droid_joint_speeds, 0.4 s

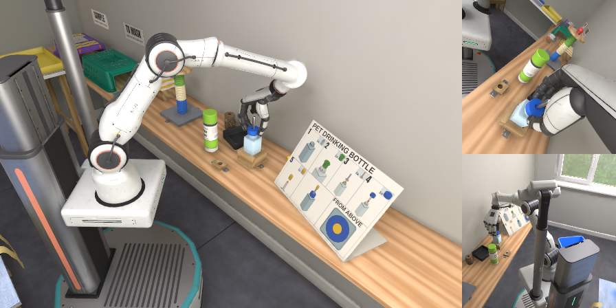R joints -16 30 79 -7 113 -165, 534 245 161, 0 1 -100, -76 65 0, 39, tips 22 34 177, 34 97 179, 9 94 179, -14 57 94, -31 55 85. Torso joints 361. Base. Camera 467 -821 838, -2 80 -60, 100 2 0

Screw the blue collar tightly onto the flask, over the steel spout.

[0.09, -0.22, 0.34, 0.48, -0.58, 0.70, 0.84, 0.003, 0.049, -0.013, -0.002, -0.019, -0.006, 0.000, -0.014, -0.008, 0.000, 0.000, -0.010, 0.002, 0.002, -0.010, 0.000, 0.000, 0.000, 0.000]
